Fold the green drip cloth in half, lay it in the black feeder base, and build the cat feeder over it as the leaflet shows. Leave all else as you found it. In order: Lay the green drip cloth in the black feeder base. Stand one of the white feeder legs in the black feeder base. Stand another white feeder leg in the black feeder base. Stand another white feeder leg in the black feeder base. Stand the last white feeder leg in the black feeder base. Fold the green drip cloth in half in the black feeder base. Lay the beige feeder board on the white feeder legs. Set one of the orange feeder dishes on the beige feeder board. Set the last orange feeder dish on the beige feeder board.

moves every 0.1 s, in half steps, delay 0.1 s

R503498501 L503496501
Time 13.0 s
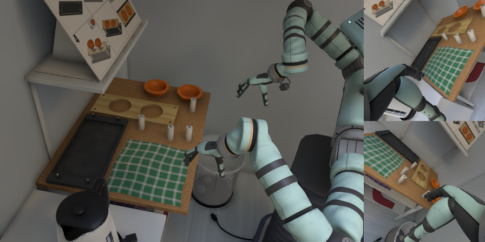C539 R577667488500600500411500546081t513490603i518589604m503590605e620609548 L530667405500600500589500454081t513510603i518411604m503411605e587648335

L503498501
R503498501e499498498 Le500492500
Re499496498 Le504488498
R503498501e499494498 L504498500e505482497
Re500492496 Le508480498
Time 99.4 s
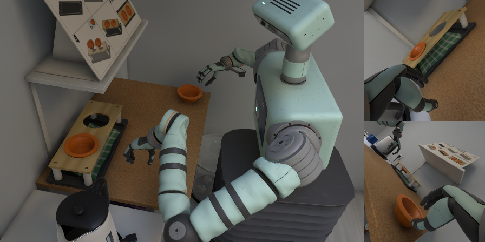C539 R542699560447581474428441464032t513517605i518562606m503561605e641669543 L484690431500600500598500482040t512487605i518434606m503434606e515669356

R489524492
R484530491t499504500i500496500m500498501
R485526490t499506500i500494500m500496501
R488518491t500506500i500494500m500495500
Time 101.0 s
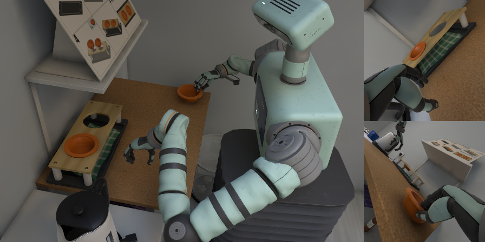C539 R537708557447581474428441464000t513535604i518545606m504546605e636675542 L484690431500600500598500482040t512487605i518434606m503434606e515669356

Rt503526486
hold
R500494500
R496472497
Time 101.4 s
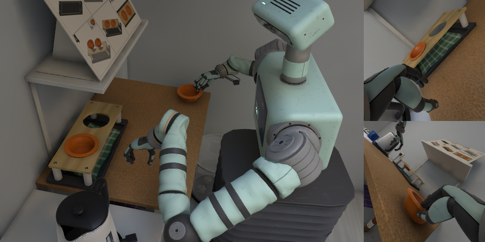C539 R537708557447581474428441464000t512535604i517545605m501546605e636675542 L484690431500600500598500482040t512487605i518434606m503434606e515669356

R488452491
R465448482500498500500
R440450473500496500500
R422456465500494500500e454488554
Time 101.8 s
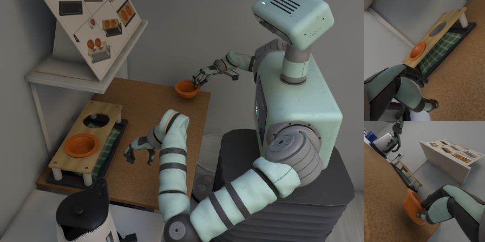C539 R533700555448581473428441463000t512535604i517545605m501545605e636672545 L484690431500600500598500482040t512487605i518434606m503434606e515669356

R412460459500494500500
R408462456500494500500
R408460456501494502500
R408460456501494502500
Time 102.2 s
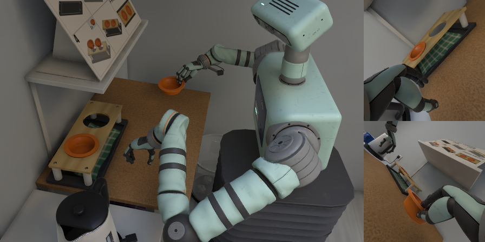C539 R514692547450582471429442460000t512535604i517545605m501545605e623669558 L484690431500600500598500482040t512487605i518434606m503434606e514669356

R407460454500494500500
R409464449500492500500
R413470444501492502500e397472533
R417476438501494502500e397472524
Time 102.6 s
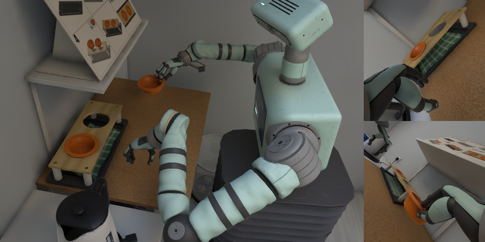C539 R493685537452582468431442456000t512535604i517545605m501545605e602665568 L484690431500600500598500482040t512487605i518434606m503434606e514669356

R419480430500494500500e396480513
R424488423500494500500e396490501
R427492419502494499500e397502490
R430494417502492499500e399514477
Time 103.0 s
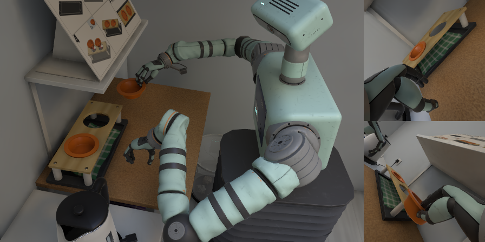C539 R475682522454582466433443452000t512535604i517545605m501545605e579660572 L484690431500600500598500482040t512487605i518434606m503434606e514669356

R430494417500492500500t504525487m503489494
R431494414501494502500
R434496415501494502500
R442496427500494500500
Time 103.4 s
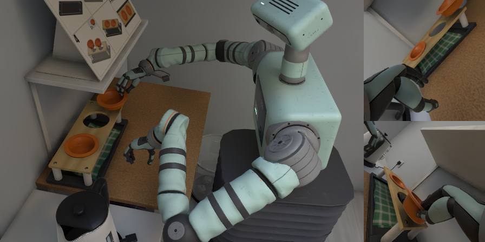C539 R459682504456582464436443448000t513535604i517545605m505546605e558663565 L484690431500600500598500482040t512487605i518434606m503434606e514669356

R452496440500496500500
R473496462
R491496482
Rt503523489i499481490m498491495
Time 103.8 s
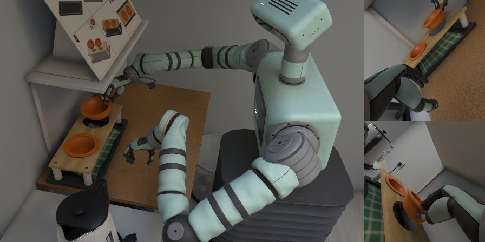C539 R449681491457583463437443446000t513535604i517545605m506545605e545666556 L484690431500600500598500482040t512487605i518434606m503434606e514669356

Rt502517493i499484493m498492497
hold
Rm500492496
R501498497500498500500t503519492m501493496
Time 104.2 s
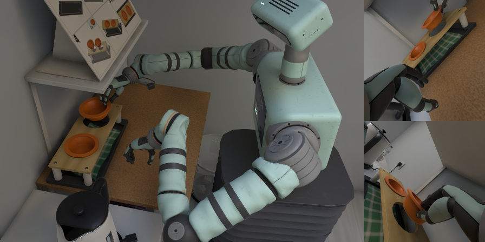C539 R448682491457582463437443446000t513534604i517545606m503545606e544667556 L484690431500600500598500482040t512487605i518434606m503434606e515669356

R501500497
R503504496502500499500
R505514497
R504520495504500500500
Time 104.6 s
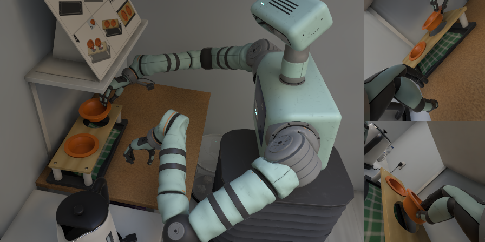C539 R448683490458583463438444446000t513534604i517545606m504545605e544667555 L484690431500600500598500482040t512487605i518434606m503434606e515669356

R503524496504500500500
R503524496504500500500
R503520496504500500500
R503516496t502514495i499488495m500495497
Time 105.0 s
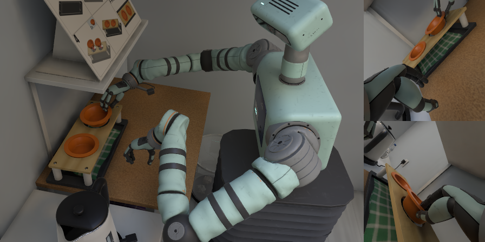C539 R449688490458584466437446444000t513534604i517545606m504545605e544669554 L484690431500600500598500482040t512487605i518434606m503434606e515669356

Rt501505498i500496498m500498499
R504500498t500499500i500501500m500501500
Rt500499500m500501500
Rt500498500i500501500m500502500
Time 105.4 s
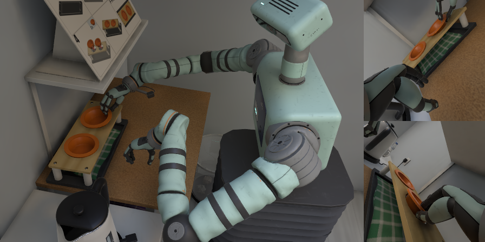C539 R449691490458584466437446443000t513534604i517546606m504546606e544670554 L484690431500600500598500482040t512487605i518434606m503434606e514669356

Rt500497500i500501500m500502500
Rt500493500i500506499m500505499
Rt500485500i500512498m500510499
Rt500481500i501512499m500511500
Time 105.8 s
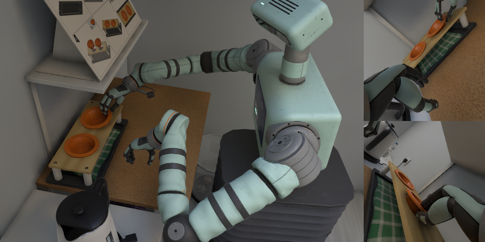C539 R449691490458584466437446443004t513533603i517549606m504549606e544670554 L484690431500600500598500482040t512487605i518434606m503434606e515669356

R502498499502500499500t500480500i501508500
Rt500481501
Rt500482502
R503502501t500483502
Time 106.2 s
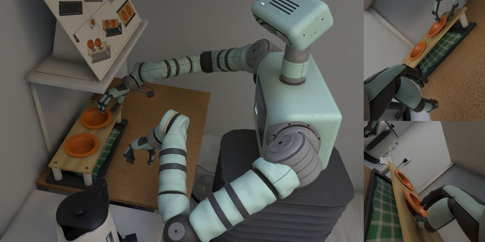C539 R449690489458585467437447443024t513523602i518560605m504560605e544670554 L484690431500600500598500482040t512487605i518434606m503434606e515669356

R505502502t500483503
Rt500483502
R504502503t500483502
R506502503t500483502
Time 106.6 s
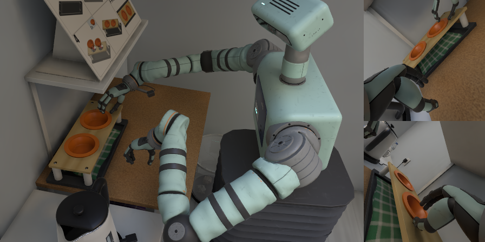C539 R449690489458585467437447443027t513520603i518560605m504560605e544669554 L484690431500600500598500482040t512487605i518434606m503434606e515669356

R506502503t500483502
R506502503
R506502503
R506502503t499486501
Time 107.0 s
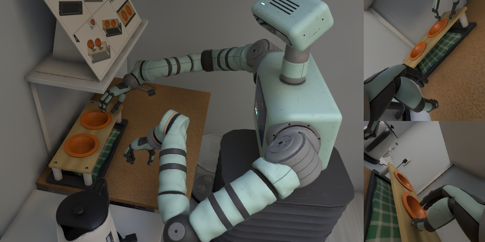C539 R450689490458585467437447443030t513517605i518560605m504560605e545669555 L484690431500600500598500482040t512487605i518434606m503434606e515669356

hold
R504502503
Rt499487500
Rt499488500
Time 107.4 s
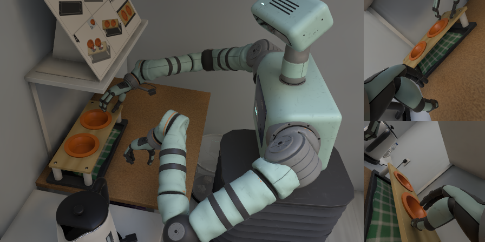C539 R450688491458585467437447443031t513516605i518560605m504560605e545668555 L484690431500600500598500482040t512487605i518434606m503434606e515669356

hold
R505498502t499490500
R509488504t498486499i500503500m499504500
R516470509t499481498i500509501m499509500
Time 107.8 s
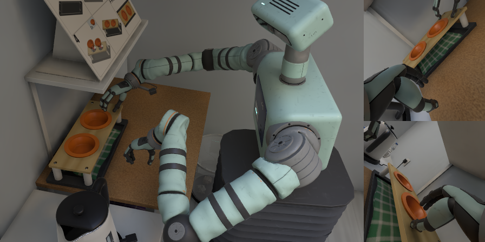C539 R451688491459585467437447443035t513512605i518560605m504560605e545668556 L484690431500600500598500482040t512487605i518434606m503434606e515669356

R527452513t500479496i500514500m500514500
R551440518t501495499i500512500m500512500
R573436527t501505501
R589454530
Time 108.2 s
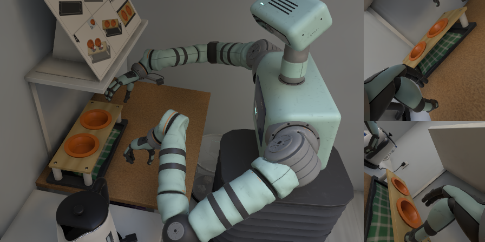C539 R459678495458585467437447443066t512495603i518574605m503574606e550663562 L484690431500600500598500482040t512487605i518434606m503434606e514669356

R596480530t500506501
R597502529e592470537
R597520529
R597536528
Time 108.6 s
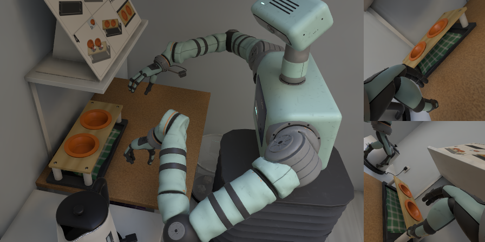C539 R479675503458585467437447443060t513502605i518575605m503575606e569654572 L484690431500600500598500482040t512487605i518434606m503434606e515669356

R590542524
R561530517
R529516507
R510506502
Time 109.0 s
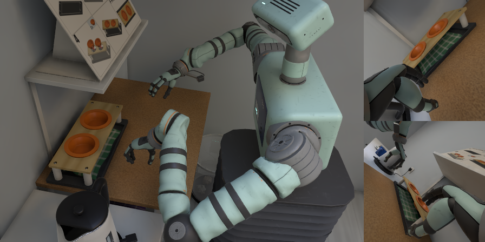C539 R495682508458585467437447443060t513503605i518575605m503575606e586646576 L484690431500600500598500482040t512487605i518434606m503434606e515669356

hold
hold
hold
hold
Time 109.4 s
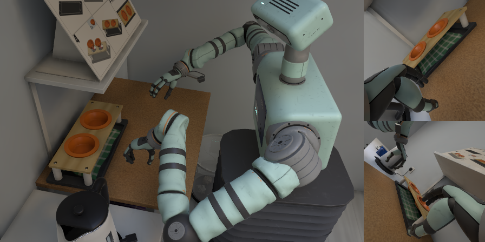C539 R496683508458585467437447443060t513503605i518575605m503575606e587645576 L484690431500600500598500482040t512487605i518434606m503434606e515669356

hold
hold
hold
hold
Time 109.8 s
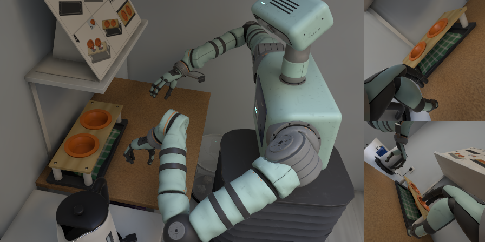C539 R496683508459585467437447443060t513503605i518575605m503575606e587645576 L484690431500600500598500482040t512487605i518434606m503434606e515669356

hold
hold
hold
